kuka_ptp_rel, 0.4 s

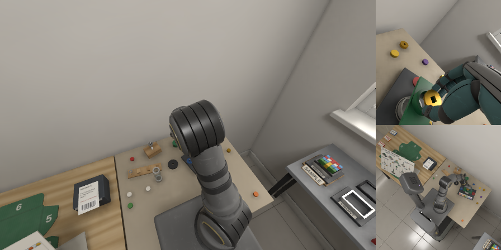R joints -22 21 -23 127 -49 42 129, 398 -109 107, 3 -2 -100, 3 -100 2, 25, tips 13 21 104, 17 58 105, 3 58 105. Torso joints 578. Base. Camera 12 127 749, 62 -27 -74, -40 -92 0

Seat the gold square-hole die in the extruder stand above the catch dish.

PTP_REL {A1 0.17, A2 0.16, A3 -0.15, A4 -0.01, A5 -0.12, A6 -0.30, A7 -0.07}
GRIP(10.3)
